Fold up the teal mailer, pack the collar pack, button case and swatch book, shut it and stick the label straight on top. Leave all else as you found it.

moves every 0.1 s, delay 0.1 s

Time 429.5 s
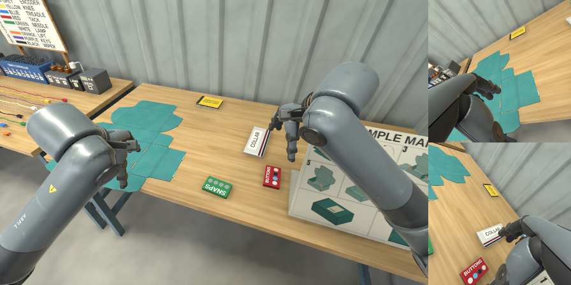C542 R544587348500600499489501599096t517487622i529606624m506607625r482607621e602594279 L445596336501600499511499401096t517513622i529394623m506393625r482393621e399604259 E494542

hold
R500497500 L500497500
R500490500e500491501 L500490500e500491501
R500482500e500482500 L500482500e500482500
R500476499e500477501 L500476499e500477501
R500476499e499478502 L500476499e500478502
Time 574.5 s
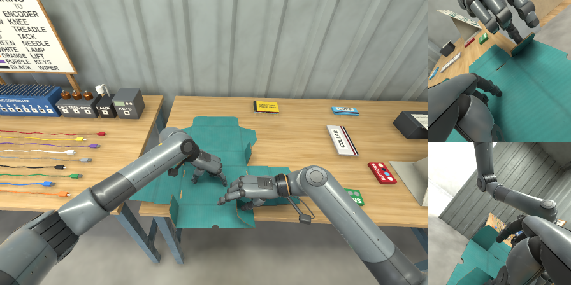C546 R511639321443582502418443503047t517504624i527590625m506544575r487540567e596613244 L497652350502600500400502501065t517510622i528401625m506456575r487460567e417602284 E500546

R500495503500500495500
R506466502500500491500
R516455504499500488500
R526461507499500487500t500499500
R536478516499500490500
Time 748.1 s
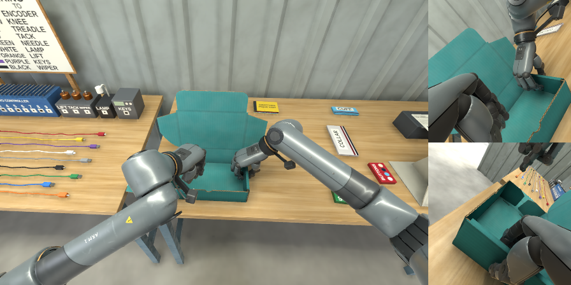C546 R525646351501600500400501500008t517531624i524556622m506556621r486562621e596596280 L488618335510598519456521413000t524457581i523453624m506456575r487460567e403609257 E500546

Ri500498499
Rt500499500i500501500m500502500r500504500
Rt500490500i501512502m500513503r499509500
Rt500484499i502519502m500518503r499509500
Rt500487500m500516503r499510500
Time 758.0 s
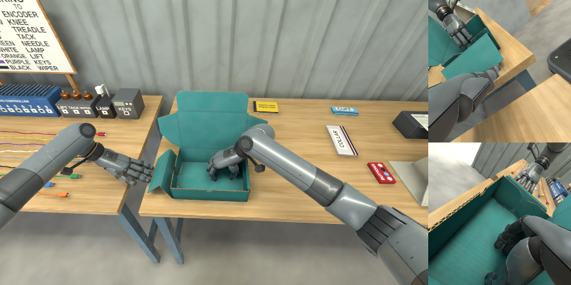C546 R507652355500600501400500504042t517517624i526576625m506576625r485576621e584599286 L419655353496600500400496497027t558397574i533359598m506349604r478356597e389588270 E500546

L525484500501500493500m500493491
L524480499m500495493
Rt500503500 L531477499500501498500i500498497m500493491r500499499
Ri501509501 L535479500i500500499m500493490
Ri500505500 L516488501
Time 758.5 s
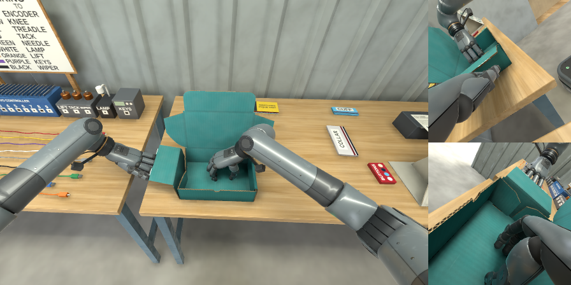C546 R507652355500600500400500504041t518518624i526576625m506576624r485576621e585599286 L433646352503600500400503497029t558397574i533359599m506343596r478356597e389588269 E500546

R500510499 L484496502500500499500i500500499m500498497
L462498503500500496500i500496495
Rt499500500 L456497503500500491500m500499499
Rt499500500i500502501 L456496503500500487500m500501501
L457496504500500486500m500502503e500494506
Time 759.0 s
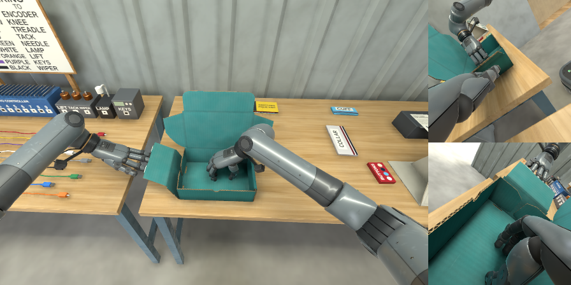C546 R507652355500600501400500504041t518519623i526577624m506576624r485576621e584599286 L421642352512599501401512497030t558397574i533360600m506341593r478356597e388587268 E500546

L467497504500500490500m500505507
hold
Rt499501500 L498501501499500499500m500504505
hold
Rt498501500
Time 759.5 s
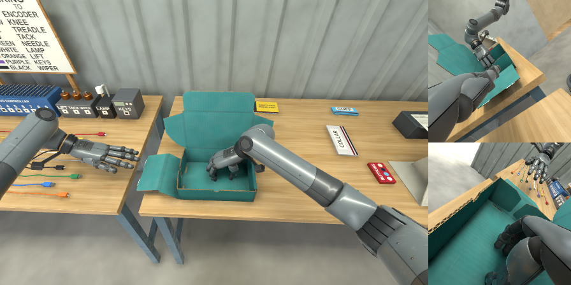C546 R507652355500600500400500504041t517518623i526575625m506576624r485576621e584599286 L411641353524597501403524497027t558397574i533360600m506347601r478356597e388585270 E500546

Lt503502500i500498497
Lt519519511i499507507m500506506r500502502
L500501502t521547530i498517515m500518515r501511510
Lt499575544i497526519m500531518r503524518
Lt456589539i497525515m500533515r503529519
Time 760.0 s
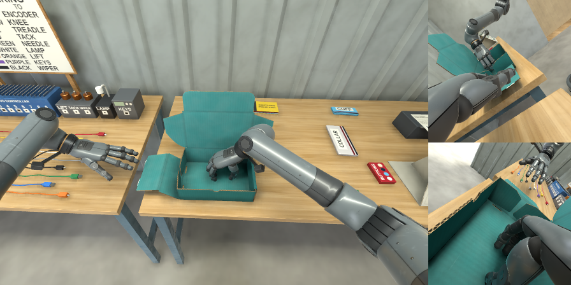C546 R507652355500600500400500505041t517518623i526575625m506576624r485576621e584599286 L411641353524597501403524497044t579427594i531373612m506360613r479363604e388585271 E500546

Lt442571519m500524508
Lt459540503m500514503r501514506
Lt483519497m500507501
Ri500504500 Lt491507498
Rt497501501
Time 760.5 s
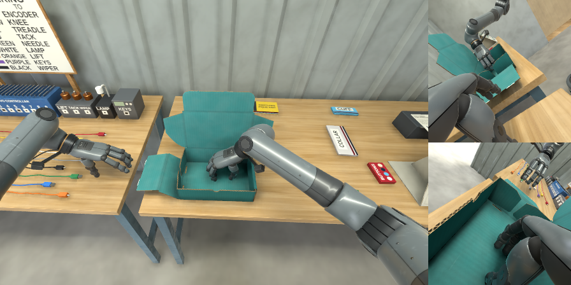C546 R507652355500600500400500505041t517518623i526575625m506576624r485576621e584599286 L411641353524597501403524497096t523512622i529394623m506392624r482392621e388585271 E500546

hold
Lt503497501i500498499
Lt532477502i501492497m500492499r500498499
Lt556447490i503476486m500479495r499488495
Lt552422470i503470479m500469489r498480491
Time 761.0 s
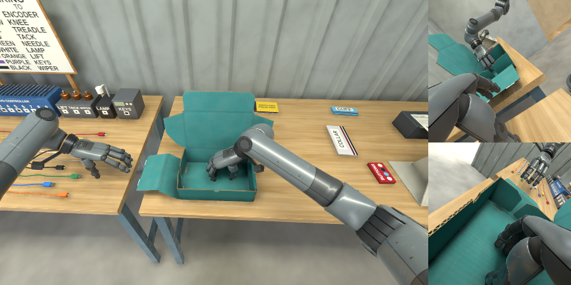C546 R507652355501600500400501505042t517518624i526577625m506576624r485576621e584599287 L411641353524597501403524497096t539500625i530388621m506388624r482391620e388585271 E500546

Rt498500499i500501500 Lt516413454i503474478m500471485r497471482
Ri500501501 Lt484433461m500477483r498480486
Ri500500501 Lm500486488r499489491
Lt484487494m500493493r499493493
Lt493496499
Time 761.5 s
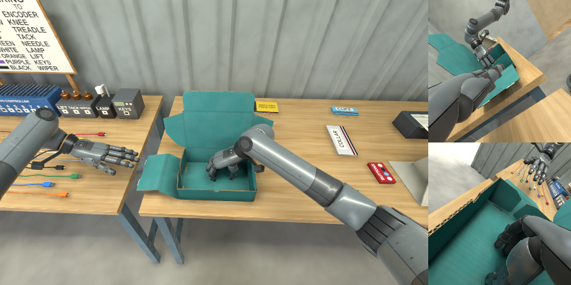C546 R507652354500600500400500504042t516517623i526576625m506576624r485576621e584599286 L411641353524597501403524497030t562399574i533358597m506348602r479360602e388585271 E500546

Rt499501500 L497510501500500501500t499500500
L491526500500500502500m500501500
L489537500500499502500t499500500m500501500
L491539500m500496495
Rt500502500i500501500 L500533501500500500500t499499500
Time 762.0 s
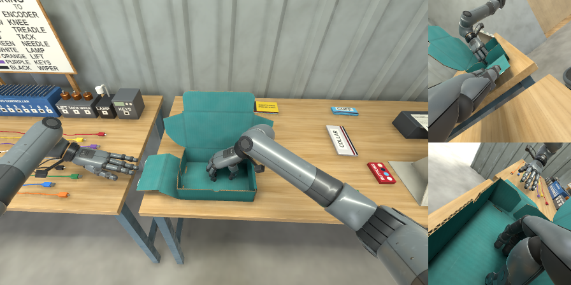C546 R507652354499600500400499504042t516517623i526576625m506576624r485576621e584599286 L407654352522598501403522496026t559397574i533357597m506352608r478356597e392589273 E500546

Ri500501500 L512523501500500498500
Ri500500499 L521513501500500498500
L525505500500500498500m500501500
Ri500499500 L523496500t501500500
L515485500m500497495
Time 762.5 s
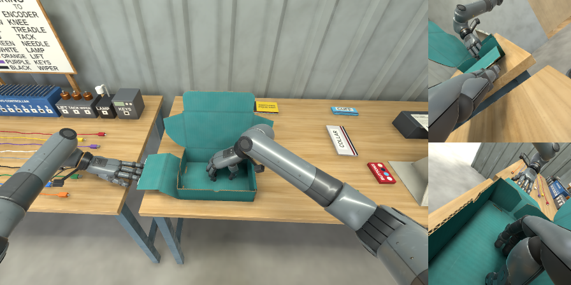C546 R507652354500600500400500504042t516517623i526577624m506576624r485576621e584599286 L416660352525597501403525496026t559397574i533358597m506352607r478356597e395592273 E500546

L510477501e489493492
L510475501499500501500
Ri500498500 L511474501499500502500t499500500
L511474501500500502500t498499500
Rt501503500 L513475501500500503500
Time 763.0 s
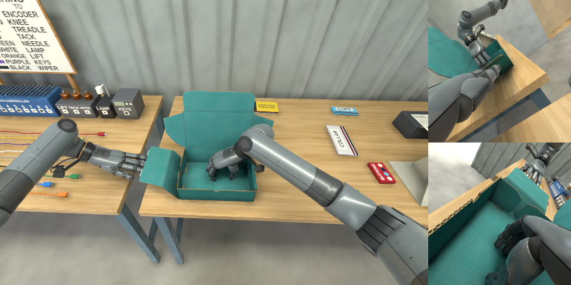C546 R507652354500600500400500504042t516517623i526577624m506576624r485576621e584599286 L422647352523597501403523496027t559397574i533358597m506350606r478356597e390590269 E500546

L516476501499500503500m500501500
Ri500498501 L520478501499500503500t500501500m500497496
L523481501500500502500t501500500i500499499
L525485500500500503500t500501500
Ri500498500 L526488500499500504500t500499500
